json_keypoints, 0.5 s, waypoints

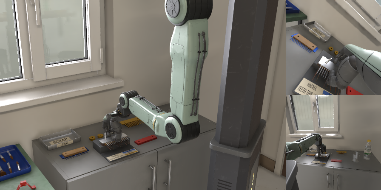R 485 -195 853, -3 1 -100, 89 -46 -3, 15, tips 23 32 129, 24 79 131, 8 52 80, -13 49 71. Base. Camera -319 1050 1653, 43 -83 -36, -88 -47 2
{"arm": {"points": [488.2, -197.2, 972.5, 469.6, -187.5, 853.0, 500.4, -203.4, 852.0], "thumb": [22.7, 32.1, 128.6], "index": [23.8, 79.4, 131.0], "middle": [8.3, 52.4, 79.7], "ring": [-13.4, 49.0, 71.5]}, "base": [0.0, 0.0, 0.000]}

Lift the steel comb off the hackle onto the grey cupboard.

{"arm": {"points": [488.5, -196.9, 985.4, 476.5, -190.6, 865.8, 494.2, -199.8, 865.2], "thumb": [23.5, 41.9, 124.5], "index": [25.6, 67.4, 125.9], "middle": [8.3, 53.8, 75.7], "ring": [-13.4, 51.2, 67.7]}, "base": [0.1, 0.0, 0.001]}
